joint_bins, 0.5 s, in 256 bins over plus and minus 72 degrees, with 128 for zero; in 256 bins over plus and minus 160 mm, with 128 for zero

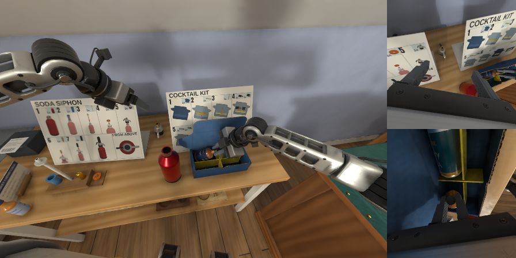R joints 53 36 -73 100 -115 60 125, 453 -53 98, 18 45 -88, -89 -30 -33, 19. L joints 81 72 -72 125 -109 71 40, 462 257 309, 56 -15 -82, -25 -97 0, 95. Torso joints 453. Base. Camera 120 9 567, 69 8 -72, 11 -99 0

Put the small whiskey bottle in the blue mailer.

131 116 116 122 99 140 150 0 128 128 128 128 128 128 128 221 128 128 128 128
